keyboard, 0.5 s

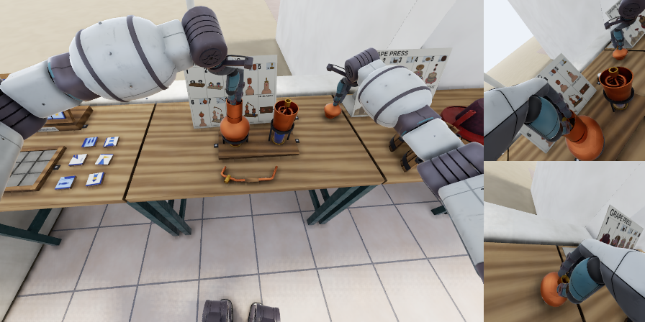R 470 526 737, 0 100 0, 58 0 81, 14, tips 22 41 153, 34 76 155, 9 76 154. L -27 375 537, 0 100 0, -27 0 -96, 6, tips 22 -44 152, 34 -70 154, 9 -71 154. Base. Head 5 55. Camera 623, 0 82 58, 100 0 0

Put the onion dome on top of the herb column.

R> a55 r59 s22 q8 x14 thumb 0 5 -2 index -1 -2 -1 middle 1 -3 0 L> a42 r64 s12 z5 thumb 0 -7 -1 index -1 1 0 middle 0 2 -1
